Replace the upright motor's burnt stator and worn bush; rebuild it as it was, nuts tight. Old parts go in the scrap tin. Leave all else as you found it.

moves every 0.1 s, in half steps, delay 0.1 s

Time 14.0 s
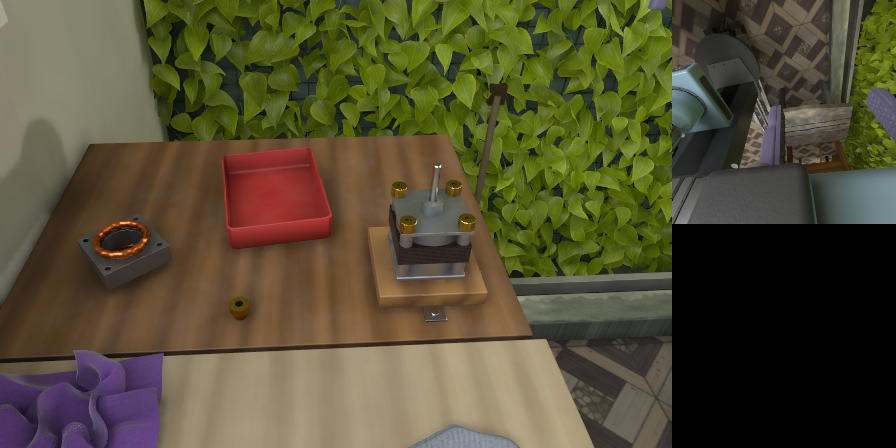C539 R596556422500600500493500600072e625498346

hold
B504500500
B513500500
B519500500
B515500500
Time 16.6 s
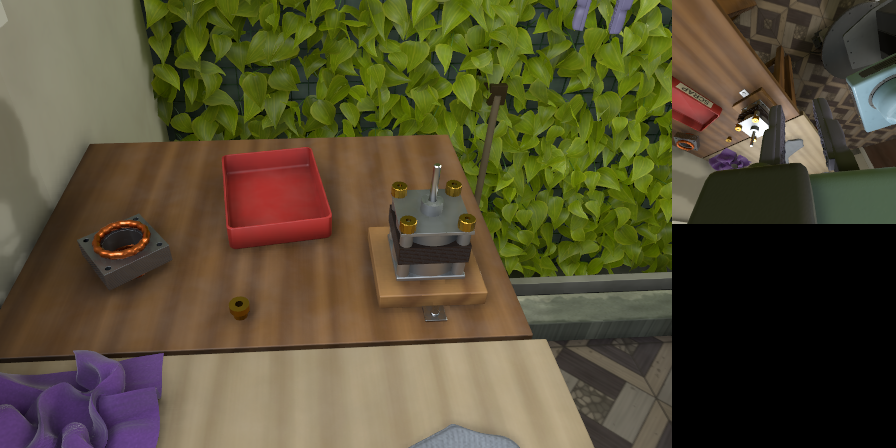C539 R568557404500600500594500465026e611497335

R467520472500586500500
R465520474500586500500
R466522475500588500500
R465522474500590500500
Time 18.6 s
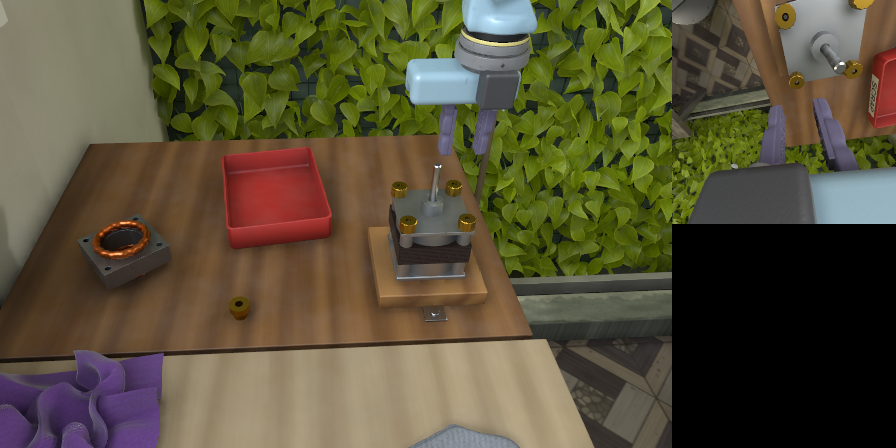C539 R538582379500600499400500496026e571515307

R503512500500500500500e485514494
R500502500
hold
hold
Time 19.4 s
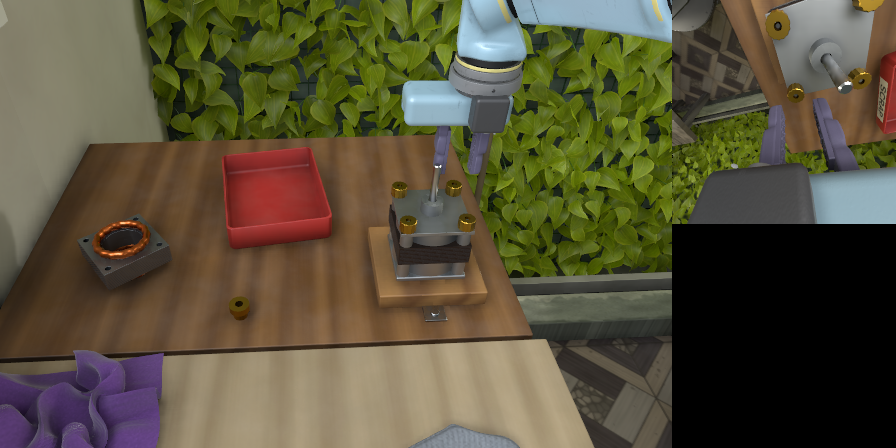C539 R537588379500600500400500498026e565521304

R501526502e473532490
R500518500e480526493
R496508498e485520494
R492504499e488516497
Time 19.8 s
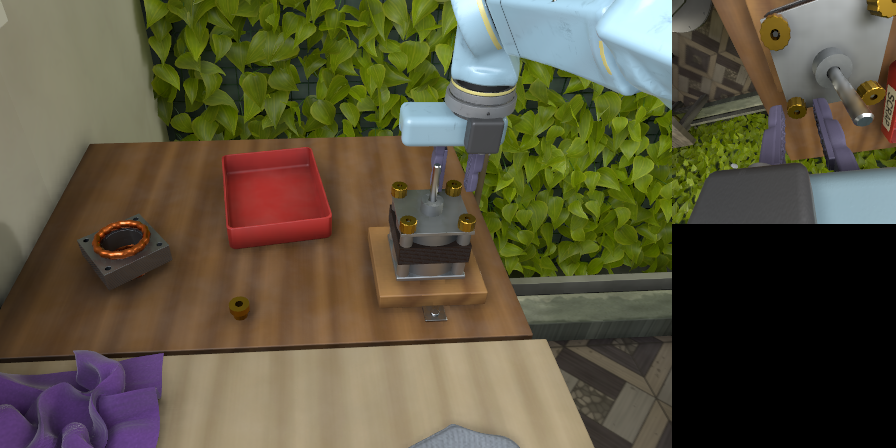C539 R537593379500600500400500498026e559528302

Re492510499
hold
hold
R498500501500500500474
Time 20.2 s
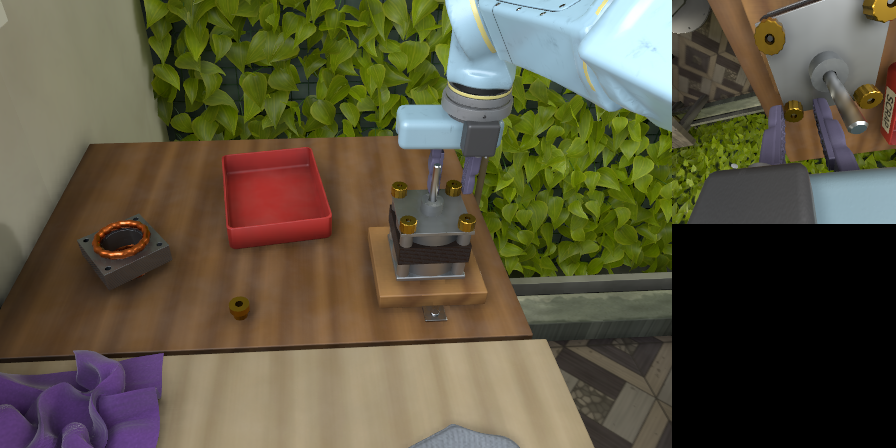C539 R536594378501600500400501498026e557530301

hold
hold
hold
hold
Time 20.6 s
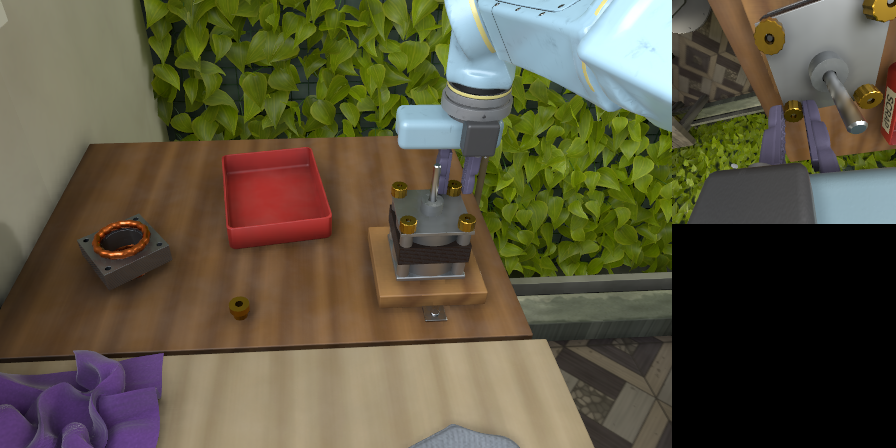C539 R536594378501600500400501498017e557530301

hold
R496500501
R493500500500496503500e493510498
R493500500500478503500
R493500500501454502500
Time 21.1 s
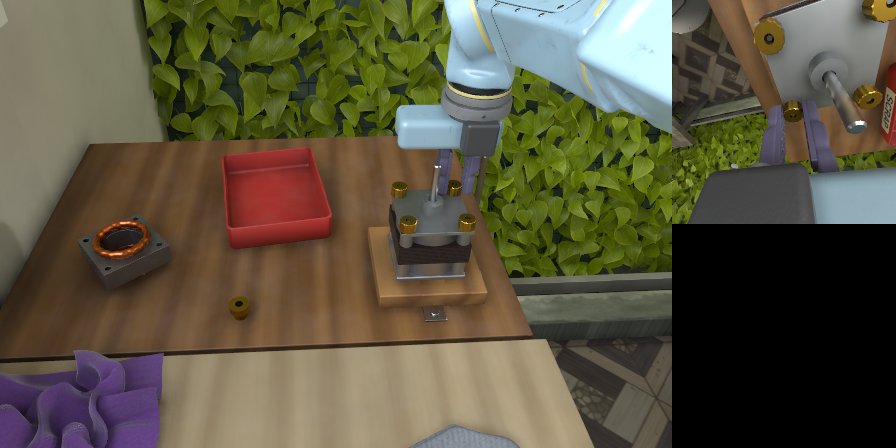C539 R536594378500600499400500497016e556531301

R492500503500420500500
R492500503498394501500
R491500502500384503500
R490500500500380503500
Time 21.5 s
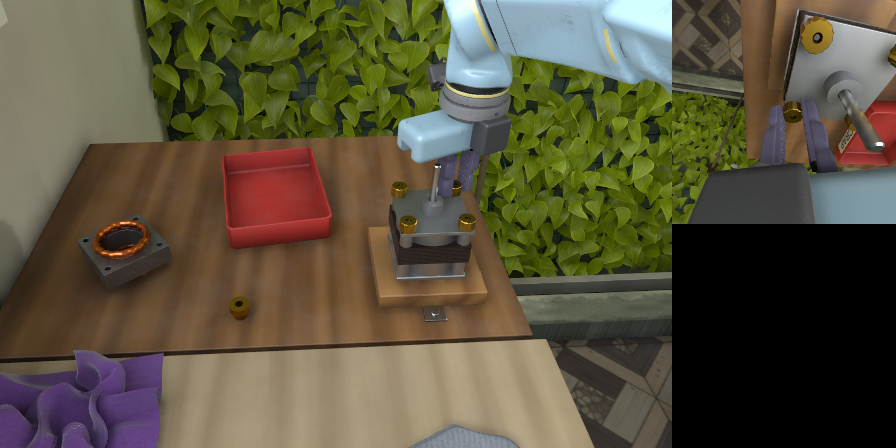C539 R536594379501600500416501446016e562524305

R492500499498380501500
R492500499497380500500
R492500499497380500500
R490500497497380500500
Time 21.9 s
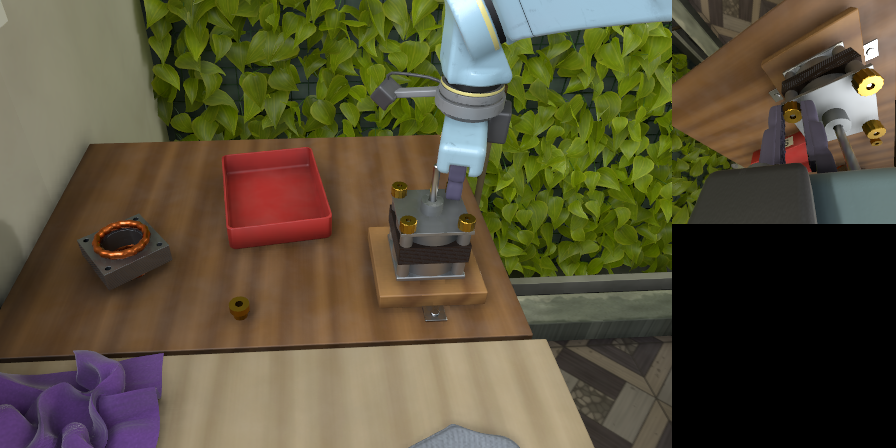C539 R535594380500600501488501401015e571515313

R491500494498382501500
R492498493498380501500
R494498492498380501500
R494498489498380501500
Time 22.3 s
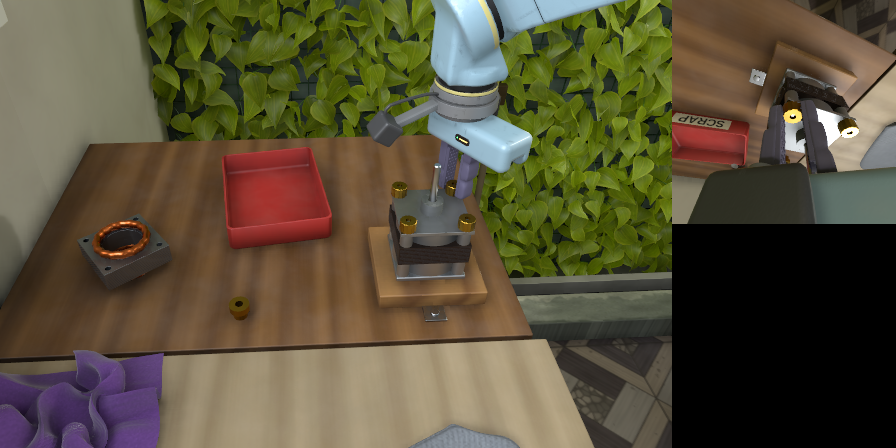C539 R533594380500600500569500428015e578509321

R497498490500380500500
R499498488500380500500
R502498489500382500500
R503498488500380500500
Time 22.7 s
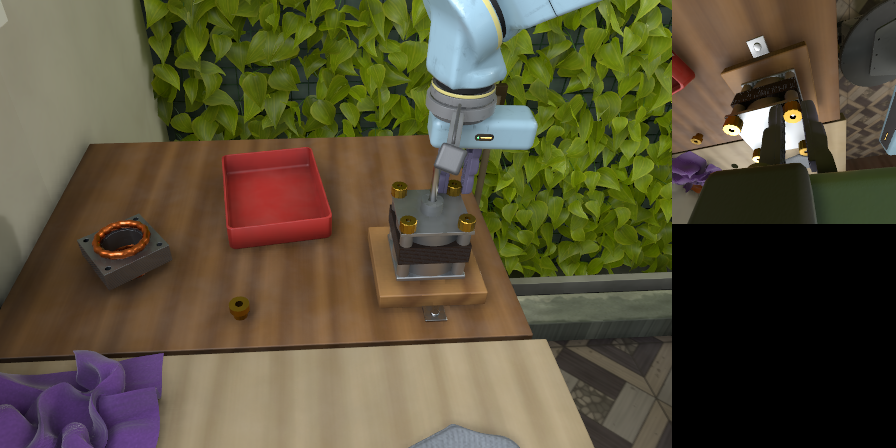C539 R532594379500600500600500509015e584506327

R506498491500384500500
R507498490500386500500
R510498493500386500500
R510498493500386500500
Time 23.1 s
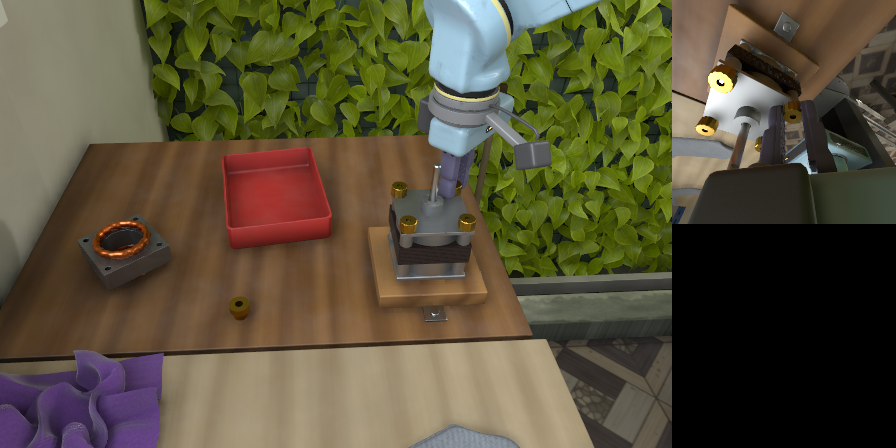C539 R533594377500600500558500581015e589504332

R509498496500388500500
R510498497500390500500
R510498500500390500500
R508498501500390500500
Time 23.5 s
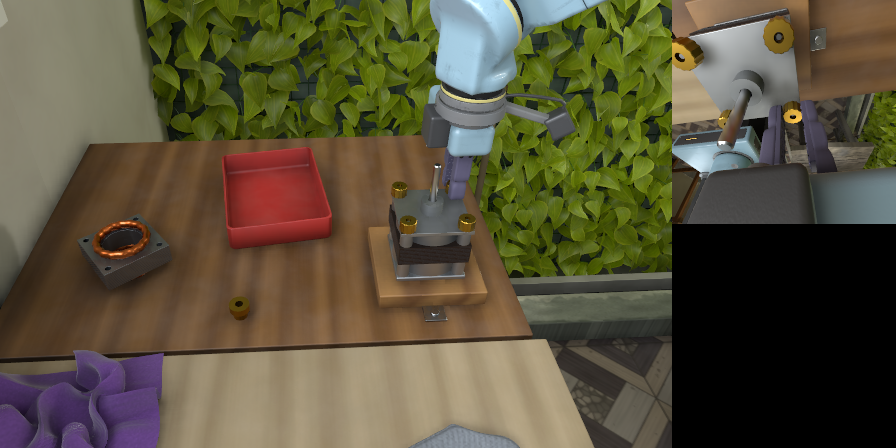C539 R534594376500600500479500598015e594503336

R510498503500392500500
R508498504500392500500
R506498505500392500500
R505498506500392500500
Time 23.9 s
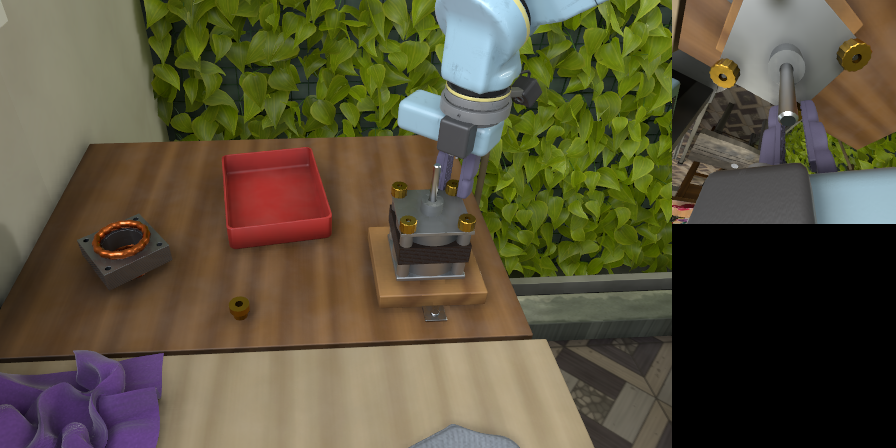C539 R536594377500600500414500551015e597503340

R502498506500396500500
R502498506500416500500
R501498504500440500500
R501498502500468500500
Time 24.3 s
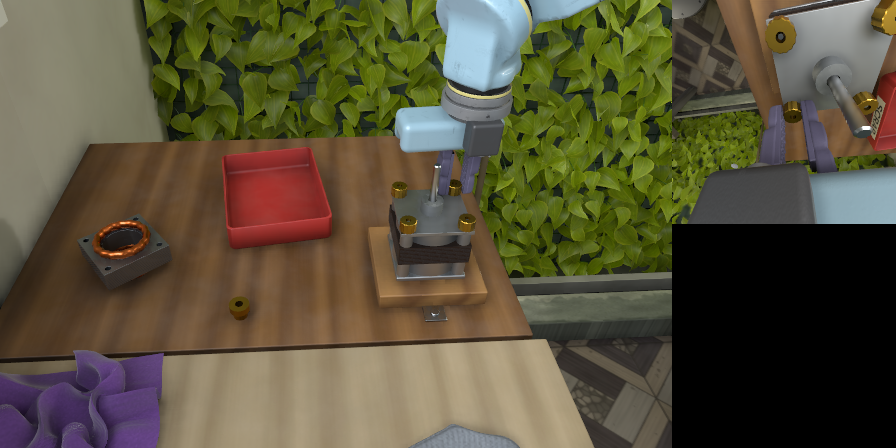C539 R536593379500600500402500481015e600503345

hold
hold
R503498500500500500510
R503498500500506500500
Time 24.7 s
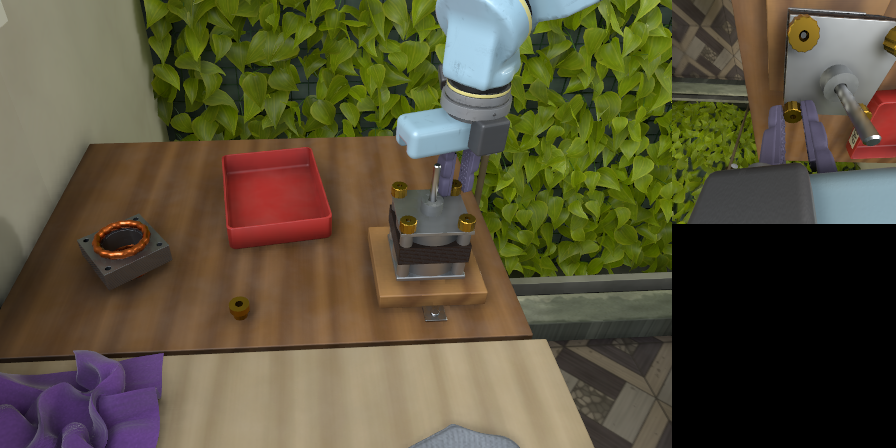C539 R536593379500600500406500467015e600504345

R506498498500530500500
R506500495500558500500
R504500492500582500500
R500500490500598500500
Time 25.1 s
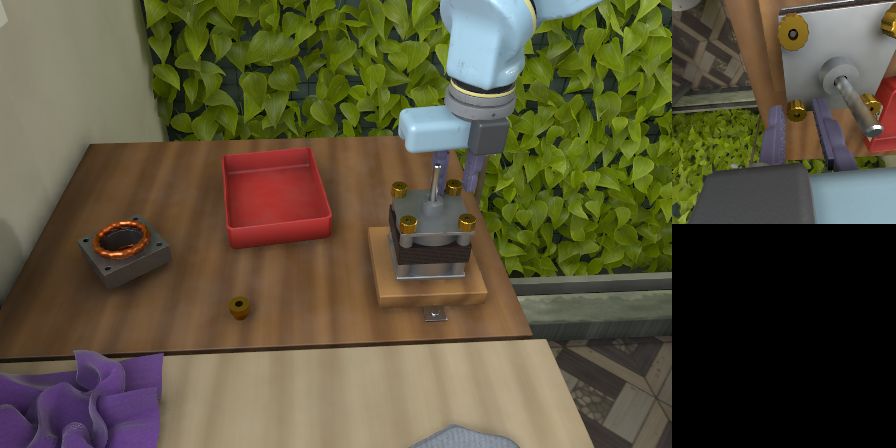C539 R537593379500600500401500488025e600503344

R497500490500606500500
R494500489500608500500
R491500492500606500500
R490500493500606500500
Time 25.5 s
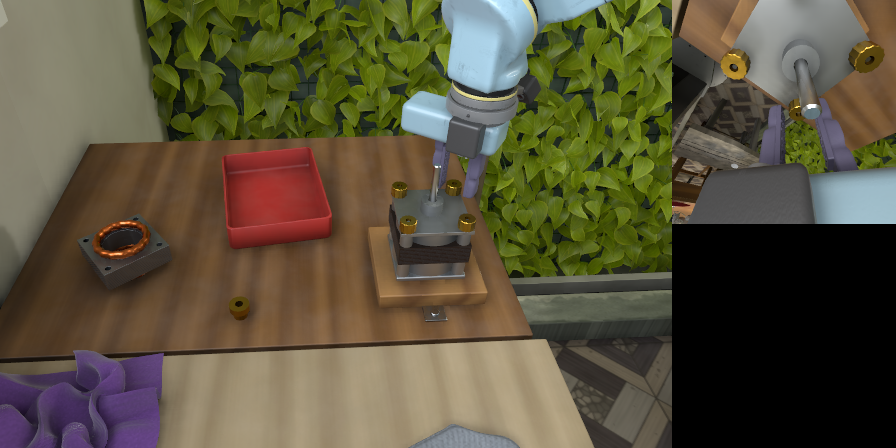C539 R537593376500600500421500561025e598502339

R489502496499606498500
R489502496499608498500
R489500498502608499500
R488498501502608499500
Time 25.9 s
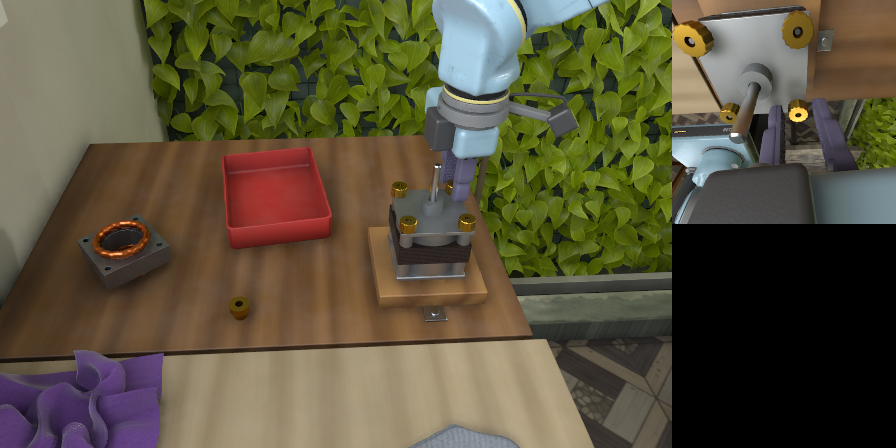C539 R534593375500600499489501599025e594503335

R489500506500610500500
R490502507500612500500
R490500507500612500500
R493500510500612500500
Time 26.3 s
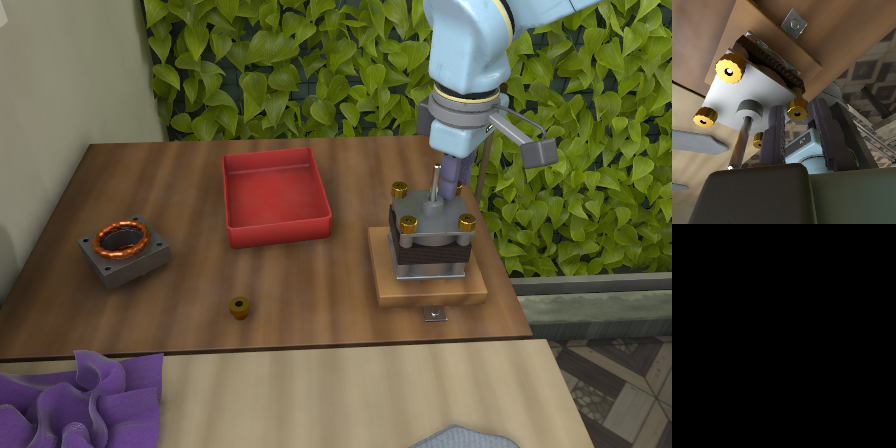C539 R532593376500600500567500575025e589505331

R497500512499618498500
R498502511499618498500e468514474
R500500513500618500500
R503500510500616500500
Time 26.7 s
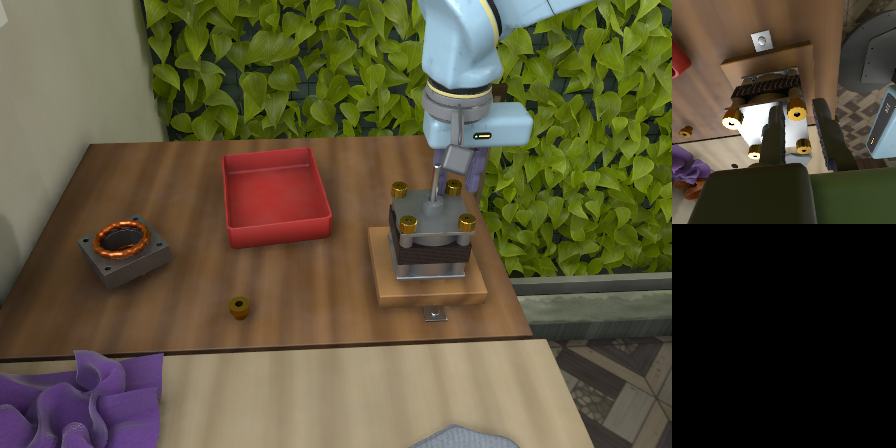C539 R531593378500600500600500497025e583507327

R507500512500618500500
R509500508500618500500
R510500507500616500500
R511502504499616498500
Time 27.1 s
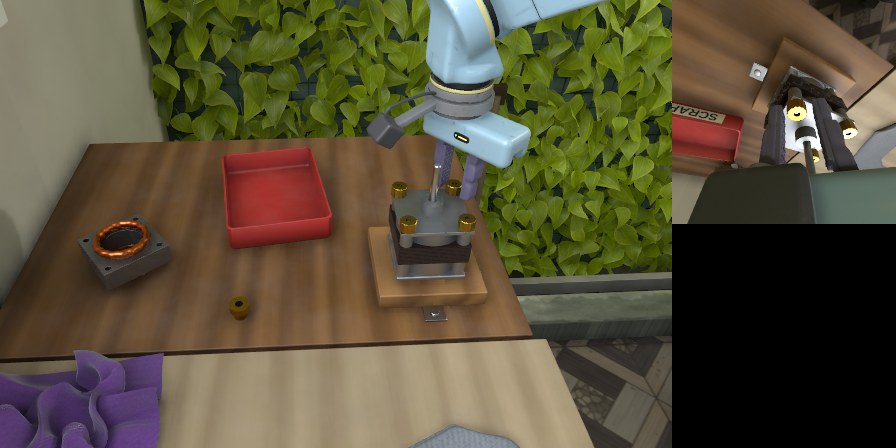C539 R532593381500600500561500421025e577510321

R512502503499616498500
R513500500502618499500
R512500496502618499500
R510500493500616500500
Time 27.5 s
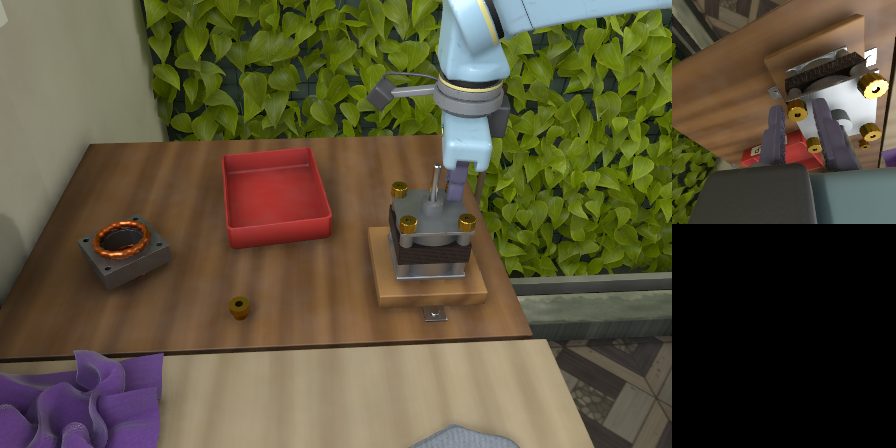C539 R535593381500600500477500403025e571515314

R510500493500614500500
R506500491500598500500
R498502491500574500474
R495500494500542500500
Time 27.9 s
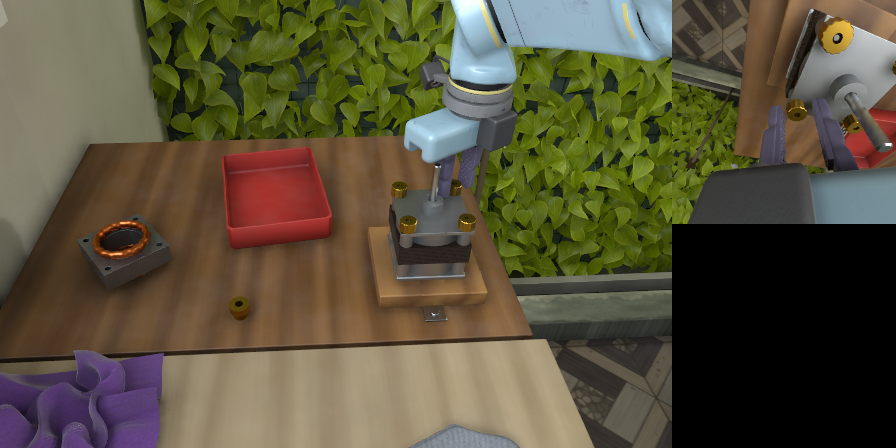C539 R537593380500600499413500450025e563523305

R496500498500510500500
R498500501500472500500
R498500504500440500500
R496500505500412500500
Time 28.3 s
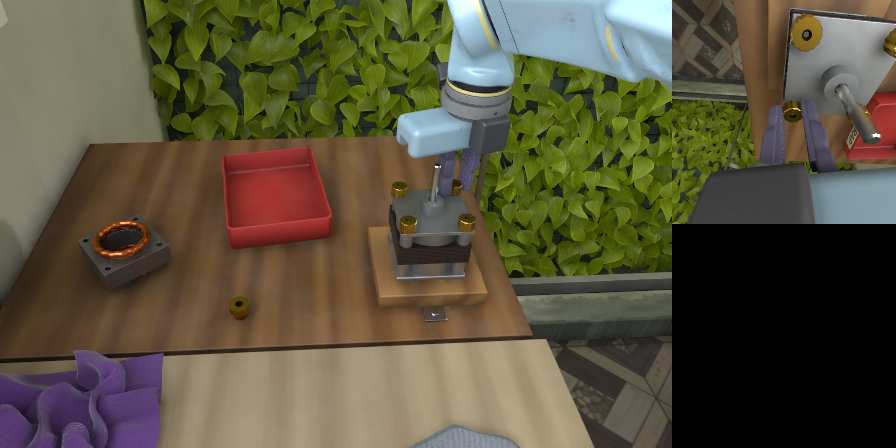C539 R536593379500600499409500459015e561525304

R494502505500392500500
R492500503500382500500
R492500503498382501500
R491500502498382501500
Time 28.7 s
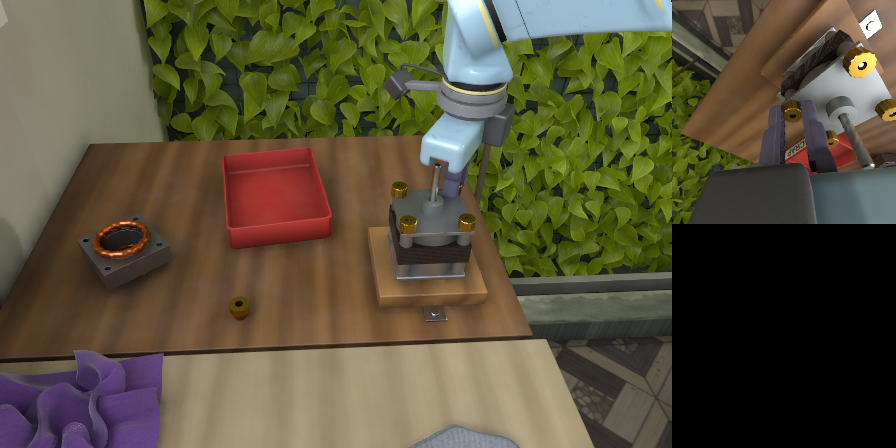C539 R535593380501600500461500408015e569516311

R492500499498382501500
R492500496500382500500
R492500493500382500500
R494500492498382501500
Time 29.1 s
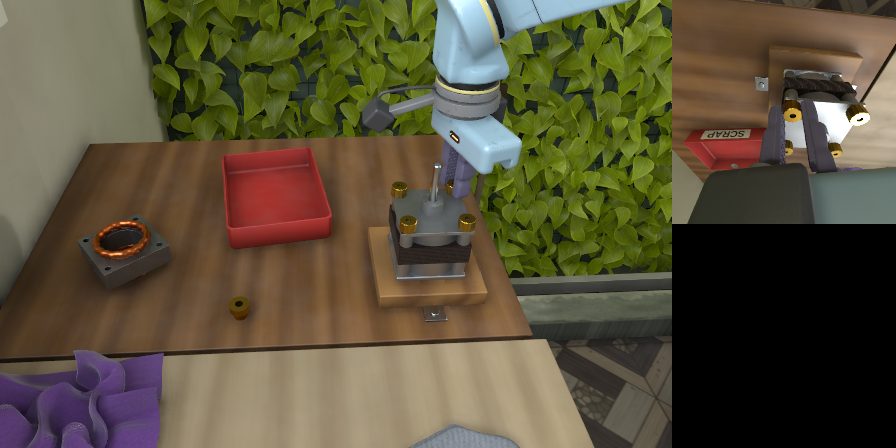C539 R533593380500600500547500412015e577510319

R496500491498384501500
R497500490500382500500
R499500488499382498500
R500500490499382498500
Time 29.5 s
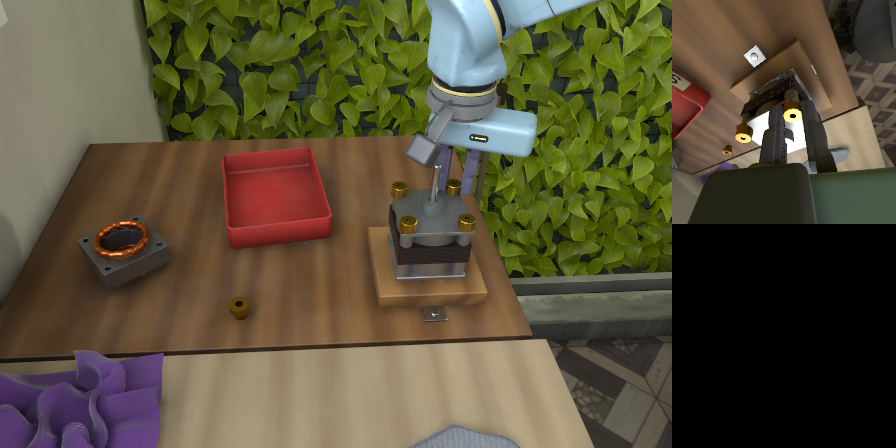C539 R532593379500600500598500481015e583507326

R503500490500384500500
R506500491500386500500
R506500491499388498500
R507500492499388498500
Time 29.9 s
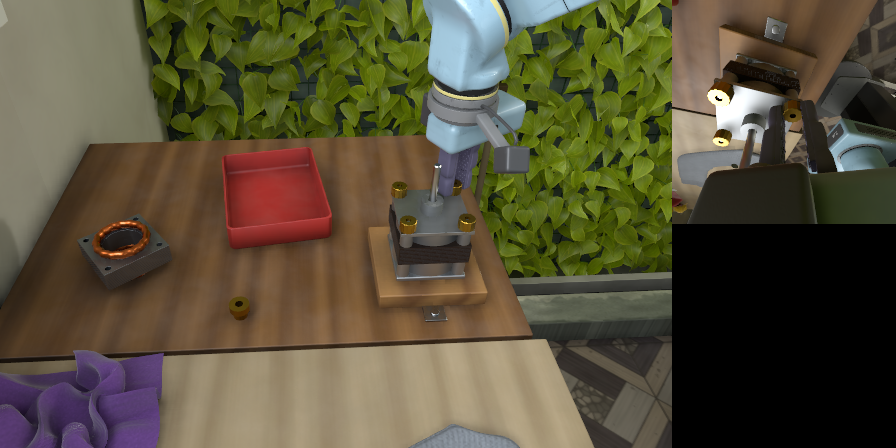C539 R533593377500600500577500564015e588505331

R508500494499388498500
R509500496498390501500
R509500498498392501500
R509500498499392498500
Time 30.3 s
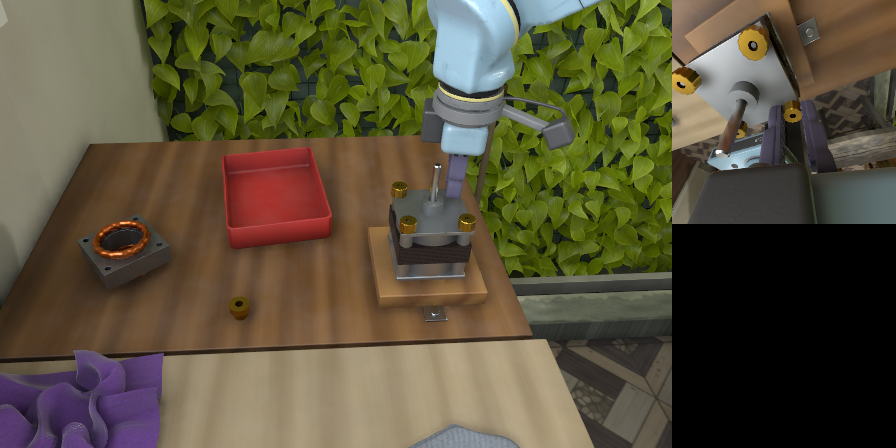C539 R534593377500600500504500600015e593503335

R508500501499392498500
R507500502500394500500
R505500504498394501500
R505500504498394501500
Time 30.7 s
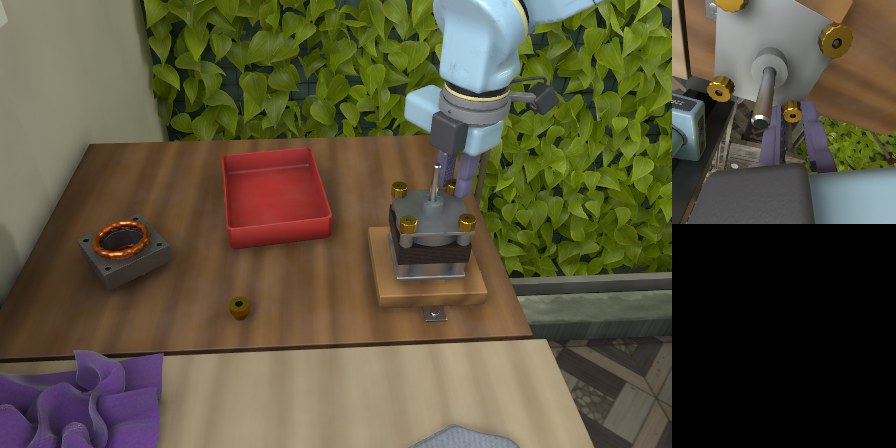C539 R535593377500600500430500572015e596503339

R504500505500394500500
R502500506500396500500
R501500504499410498500
R501500504499428498500
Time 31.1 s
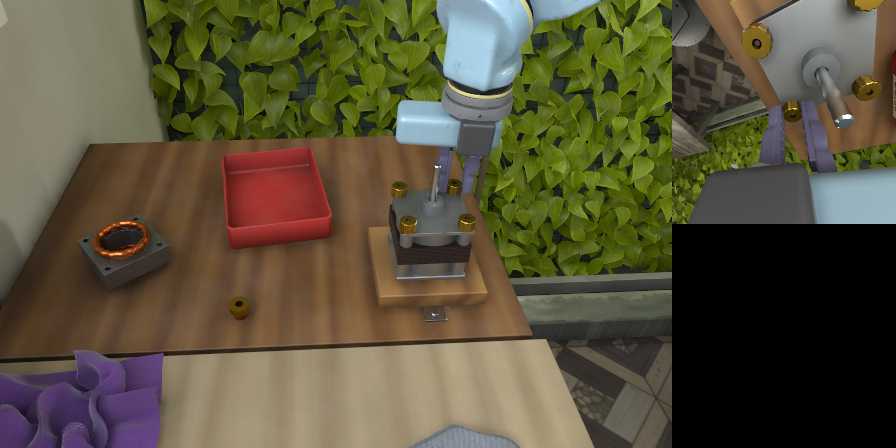C539 R536593378500600501400500501015e599503344

R500500503499458498500
hold
hold
R502500499498500501510
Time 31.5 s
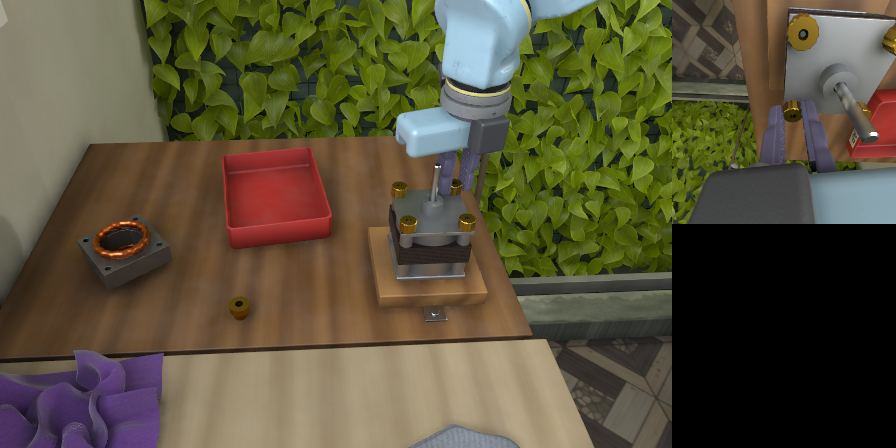C539 R536593379500600500406501467015e600504346

R503500500500506500500
R506500498500530500500
R506500495500558500500
R505500494500582500500
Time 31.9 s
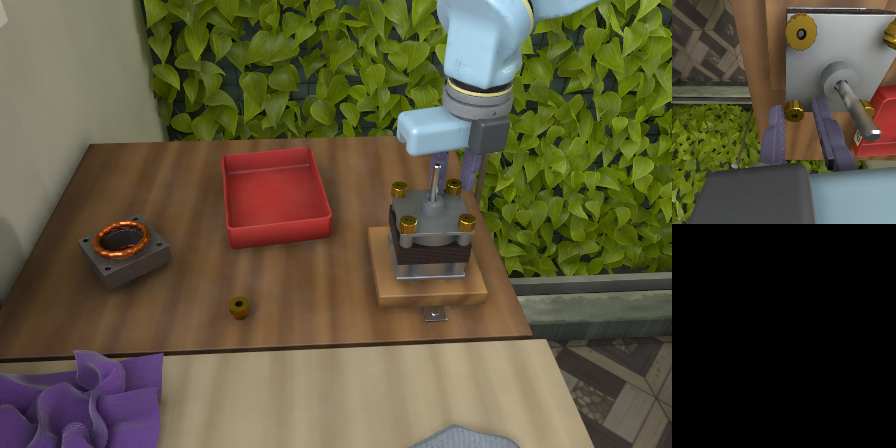C539 R537593379500600500403500476025e600503345

R500500490500598500500
R497500490500606500500
R494500489500606500500
R493500490500608500500
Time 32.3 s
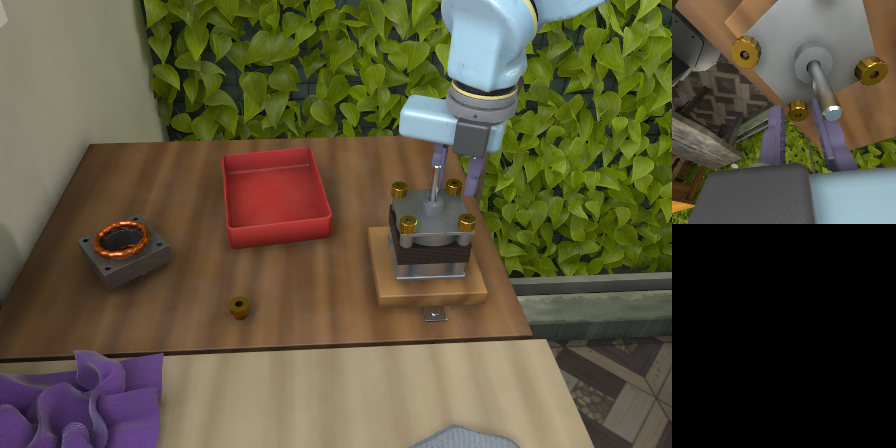C539 R537593377500600500410500543025e599502341

R491500494502608499500
R489500496502606499500
R488502497500606500500
R489500498500606500500
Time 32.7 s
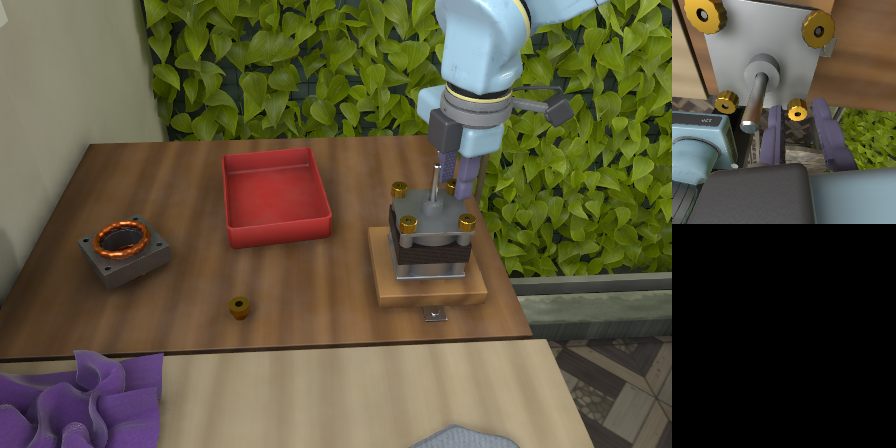C539 R535593375500600500470500595025e595503336

R490500503500608500500
R490500503500610500500
R490500507499612498500
R490500507499614498500
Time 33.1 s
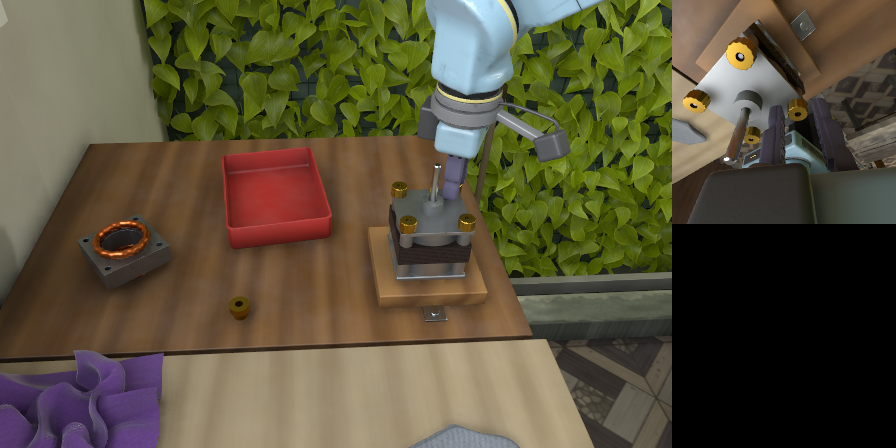C539 R533593376500600500549500587025e591504332

R493500510500614500500
R496500511500616500500e471512474
R500502513500618500500
R500500513502616499500
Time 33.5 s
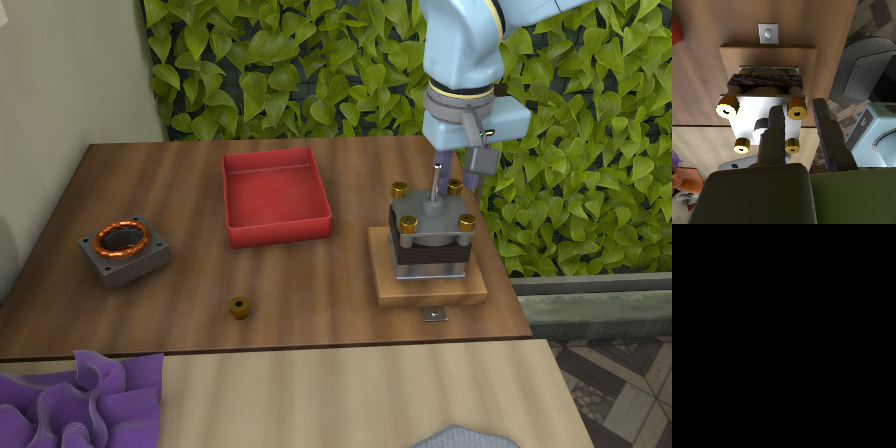C539 R531593378500600500598500519025e585506328

R504500512500618500500
R506500511500616500500
R509500508500618500500
R509500508500618500500
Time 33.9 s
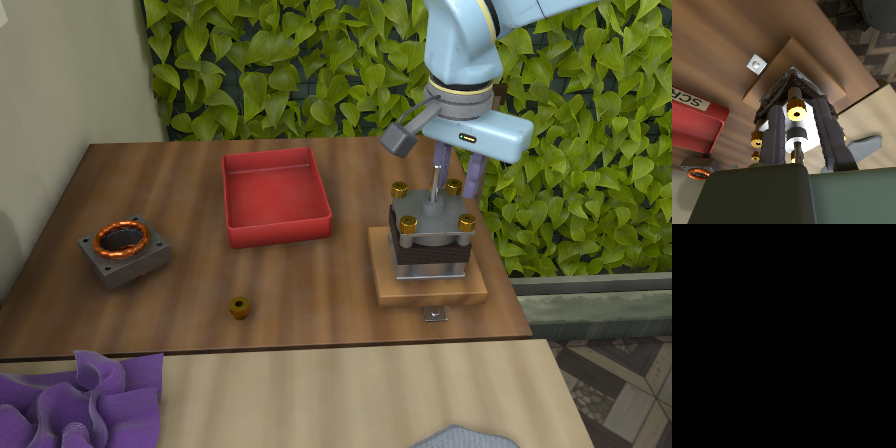C539 R532593380500600500577500436025e579509323

R511502504500618500500
R512502503500616500500
R513500498500618500500
R512500496500616500500
